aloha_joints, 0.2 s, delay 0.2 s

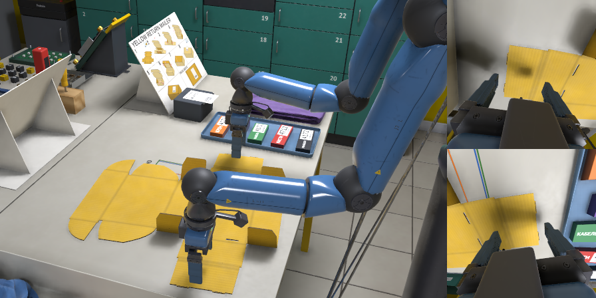R joints 10 6 90 5 -97 -9, 471 -264 56, 0 8 -100, 0 -100 -8, 94. L joints 9 7 89 5 -96 -9, 475 262 56, 0 -8 -100, 0 -100 8, 94. Torso joints 815. Base. Camera 284 1116 877, 14 -85 -51, -98 -18 2
[0.163, 0.119, 1.553, 0.085, -1.681, -0.157, 1.00, 0.170, 0.111, 1.564, 0.083, -1.687, -0.159, 1.00, 0.815, 0.000, 0.000, 0.000]

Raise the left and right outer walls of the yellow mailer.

[0.169, 0.116, 1.558, 0.073, -1.682, -0.164, 1.00, 0.177, 0.112, 1.562, 0.074, -1.686, -0.165, 1.00, 0.815, 0.000, 0.000, 0.000]
